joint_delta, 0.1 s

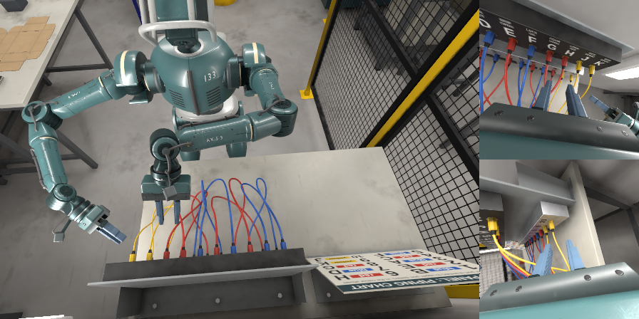R joints 83 67 -93 93 126 -35 18, 569 -257 122, 50 65 -57, -1 -65 -76, 28. L joints 107 8 -86 80 74 -81 78, 563 -56 278, 57 -13 -81, 1 -99 17, 28. Torso joints 378. Base. Camera 746 132 887, -49 1 -87, 6 100 -2

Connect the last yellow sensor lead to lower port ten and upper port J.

R640526423581286371667500 L514582513583562444479500 B500500500
